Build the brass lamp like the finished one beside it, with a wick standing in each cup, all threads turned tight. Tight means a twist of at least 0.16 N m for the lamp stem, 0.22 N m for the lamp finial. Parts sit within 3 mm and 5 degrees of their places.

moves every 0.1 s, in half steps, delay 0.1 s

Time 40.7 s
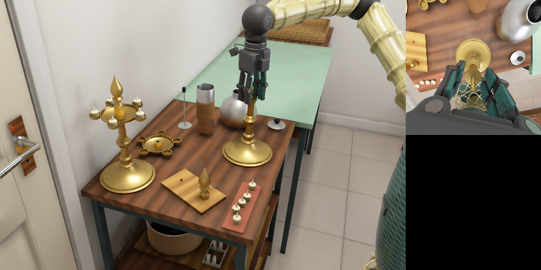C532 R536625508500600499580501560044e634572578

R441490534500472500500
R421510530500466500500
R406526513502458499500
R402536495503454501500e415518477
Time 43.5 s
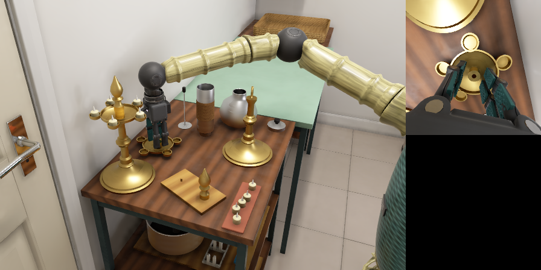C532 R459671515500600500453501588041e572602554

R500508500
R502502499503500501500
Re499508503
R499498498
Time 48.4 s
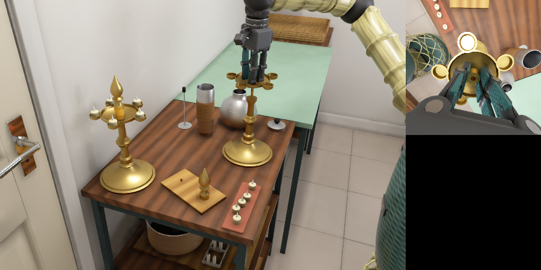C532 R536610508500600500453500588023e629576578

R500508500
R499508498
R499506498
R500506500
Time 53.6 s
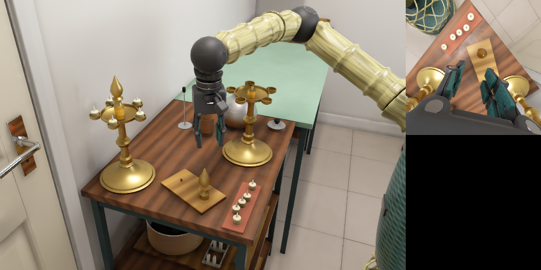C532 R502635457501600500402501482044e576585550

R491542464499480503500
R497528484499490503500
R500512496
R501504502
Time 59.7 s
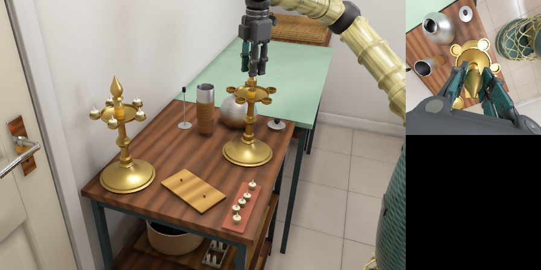C532 R536604508500600500543500410030e622586581

R500506500
R499506498
R501506497
R501506497
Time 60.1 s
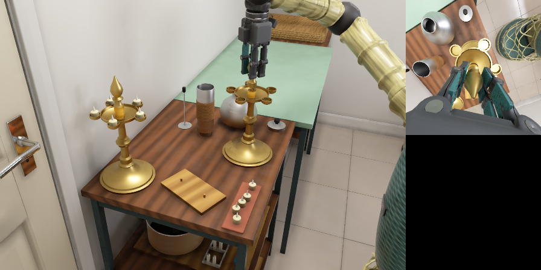C532 R536605508500600500543500410030e622587581

R500508500
R500508500
R500506500
R499498498500500500500
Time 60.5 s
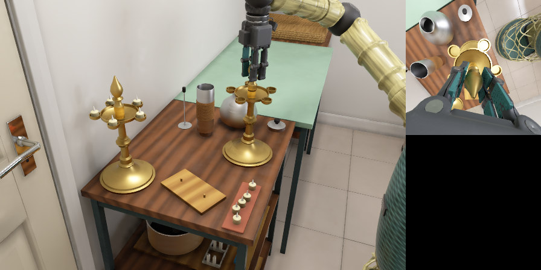C532 R536607508500600500543500410030e622588582

R497498499
hold
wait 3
R497498499500524500500
R497498499500550500500
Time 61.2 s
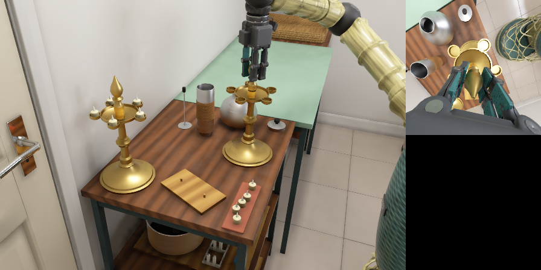C532 R536607508500600500543500410030e622588582

R498498501501576502500
R498498501501596502500
R498498501503604501500
R498498501503608501500e512474492
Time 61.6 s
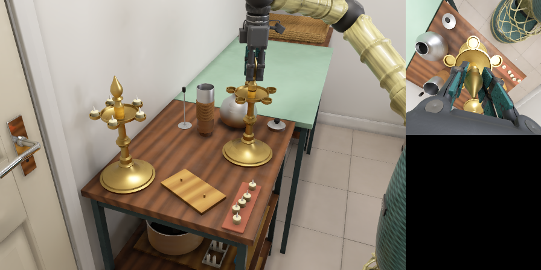C532 R536607508500600500492500400030e625584581

R498498501503608501500
R498498501502606499500
R498498501502606499500
R498498501502608499500
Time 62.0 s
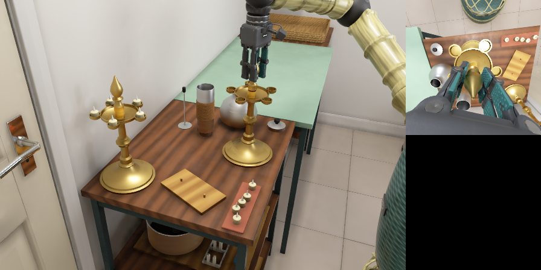C532 R536607508500600499424500435030e628579579

R498496501502608499500
R498496501502608499500e512472488
R498496501502606499500
R498496501502606499500
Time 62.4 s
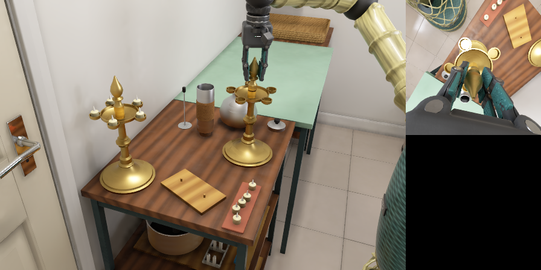C532 R536607508500600499400500510030e632572577

R498496501502608499500
R499496503502608499500
R499496503502608499500
R498496501502610499500e514466480
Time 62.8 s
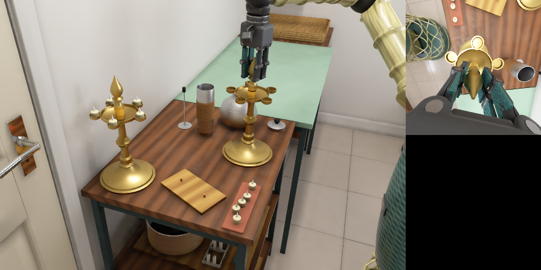C532 R536607508500600499437500578030e635565574

R498496501503612501500
R499496503503612501500
R499496503503612501500
R499496503503614501500
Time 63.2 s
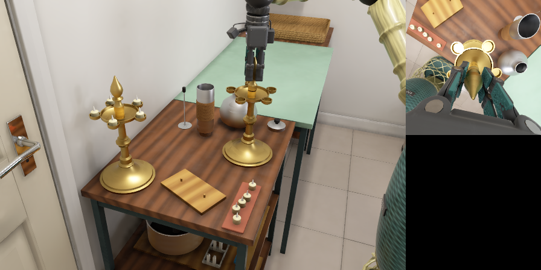C532 R536607508500600499514501599030e639558569

R499496503503612501500
R499496503504612500500e516454461
R499496503504612498500
R499496503502614499500
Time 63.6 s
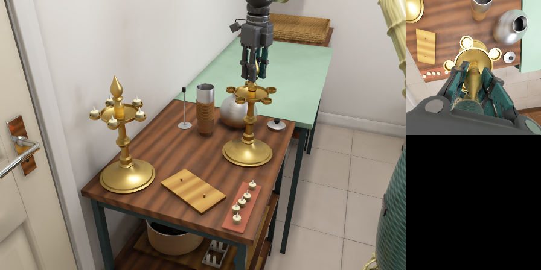C532 R536608508500600499583501556030e643548562

R499496503502612499500
R499496503502610499500
R499496503502612499500
R499496503502608499500e514444433
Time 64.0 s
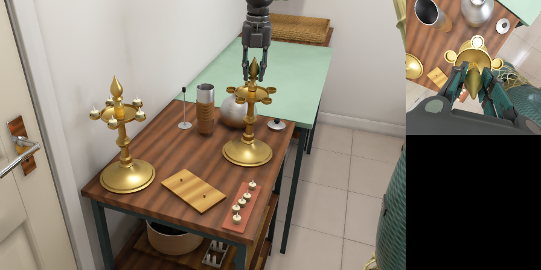C532 R536608508500600499597500476030e647537551

R500496504502592499500
R500496504502550499500
hold
hold
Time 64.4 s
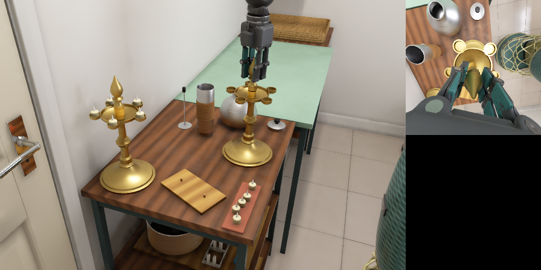C532 R536608508500600499566499425030e649528540

R500498500500500500500
hold
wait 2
R501498502500496500513
R500498500502478499500e493530541
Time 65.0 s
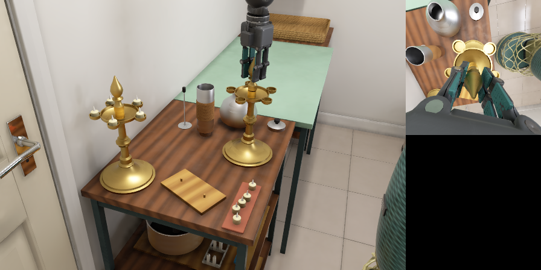C532 R536608508500600499565499424030e649528539

R498498501500454500500e481564583
R497502504500430500500e476578592
R501502502499412498500
R500500496499402498500
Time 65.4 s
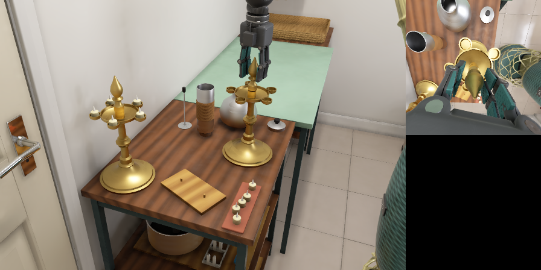C532 R536607508500600500586500449043e646539553

R500498496500394500500
R500502500497390499500
R500502500497390499500e478552542
R499500498500390500500
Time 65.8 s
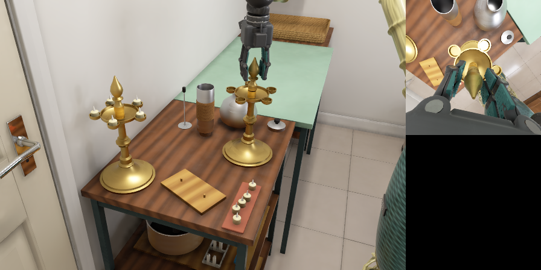C532 R536607508500600500597500524043e642549563

R501500497500390500500
R501500497499396498500
R499500498499402498500e487524515
R499500498499404498500
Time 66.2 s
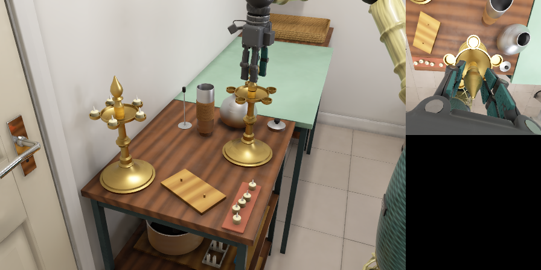C532 R536607508500600500549500587043e638558569

R501500497497398499500
R499500498498392501500
R498500501500392500500
R499500498500394500500
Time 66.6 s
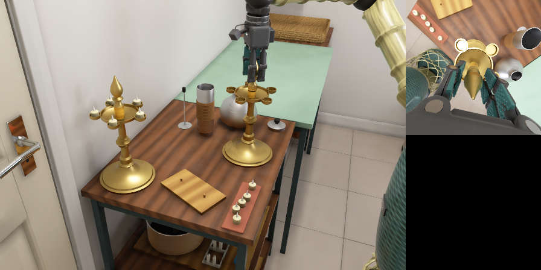C532 R536607508500600500474500597043e635565573

R501500497499396498500
R500500500499396498500
R500500500499394498500e481536516
R499500498500394500500
